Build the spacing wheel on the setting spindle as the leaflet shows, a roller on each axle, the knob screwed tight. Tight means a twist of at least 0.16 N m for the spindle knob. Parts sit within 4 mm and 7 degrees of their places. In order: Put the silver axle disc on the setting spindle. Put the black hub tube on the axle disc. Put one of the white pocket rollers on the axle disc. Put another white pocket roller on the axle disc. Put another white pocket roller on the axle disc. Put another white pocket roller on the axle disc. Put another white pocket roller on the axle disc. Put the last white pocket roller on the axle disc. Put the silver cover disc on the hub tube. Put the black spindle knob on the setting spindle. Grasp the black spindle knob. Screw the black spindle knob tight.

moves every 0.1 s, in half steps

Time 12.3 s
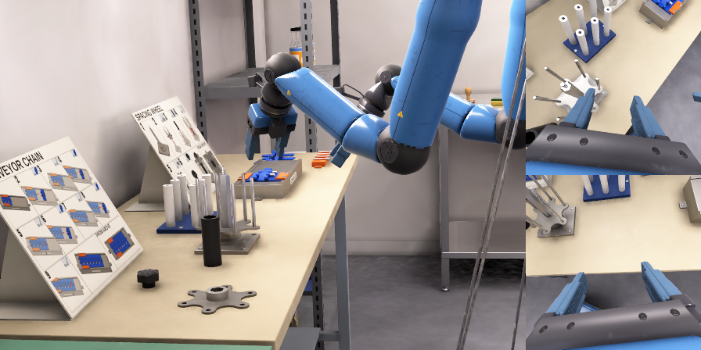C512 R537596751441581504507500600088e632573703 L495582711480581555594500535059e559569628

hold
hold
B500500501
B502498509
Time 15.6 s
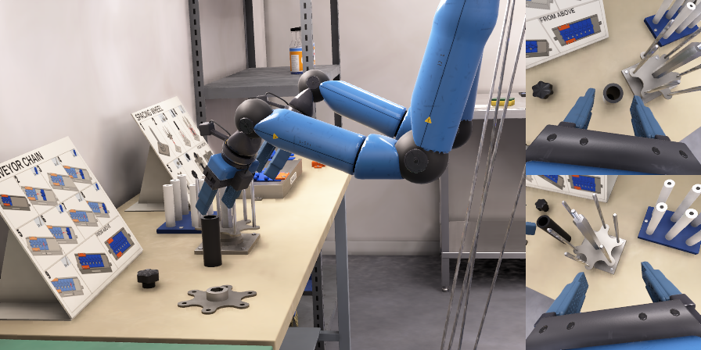C512 R493596724444581482469500595088e599573715 L468602670460581543573500568059e564571616

L484538517
L483542519
L487538516
L491526511
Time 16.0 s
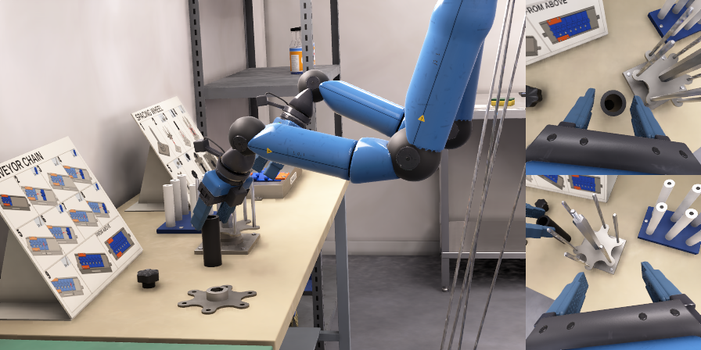C512 R493596725444581482469500595088e599573715 L464611674460581543573500568059e561570618

L496512505
hold
hold
L500498500500498500466
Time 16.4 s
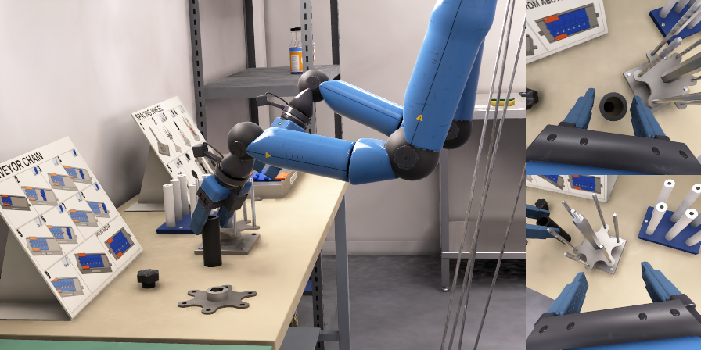C512 R493596725444581482469500595088e599573715 L464613675460581543573500568059e561569618

hold
hold
hold
hold
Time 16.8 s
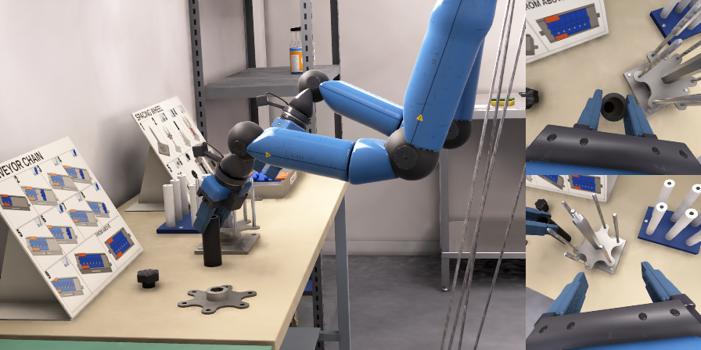C512 R493596725444581482469500595088e599573715 L464613675460581543573500569037e561569618

hold
L500496500
L500478500
L500454500500502500500
